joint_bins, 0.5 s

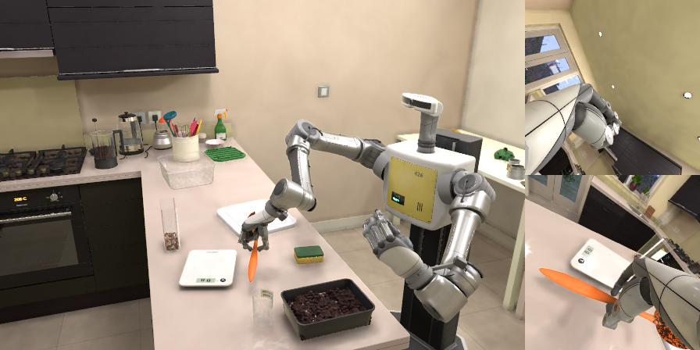R joints 109 31 -110 80 83 -75 114, 786 -85 73, 0 1 -100, 74 -67 -1, 6, tips 17 35 122, 18 67 124, 7 48 68, -11 47 60. L joints 51 25 40 76 114 -74 31, 708 354 345, -24 -87 44, -88 0 -47, 0, tips 19 -47 128, 24 -54 135, 7 -49 133, -11 -55 131. Torso joints 641. Base. Camera 1443 986 791, -51 -79 -34, -84 55 -2

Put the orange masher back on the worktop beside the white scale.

126 128 127 124 128 126 131 0 128 128 128 128 128 128 128 128 128 128 128 128 128 128 128 128 128 128 128 0 126 134 131 129 124 130 128 126 129 128 128 128 128 128 128 128
